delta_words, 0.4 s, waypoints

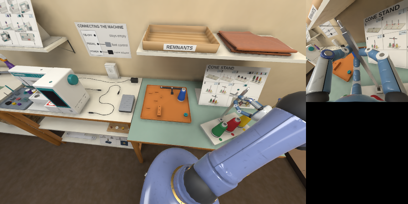R 466 427 378, -46 2 89, 49 84 24, 20, tips 0 -19 147, 9 8 144, -20 11 147. Base. Camera 1469, 0 77 64, 100 0 0

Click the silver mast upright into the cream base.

R right 4 down 8 near 8 tipnear 1 tipright 1 close 15t500504498i489491492m507501498 B500500500
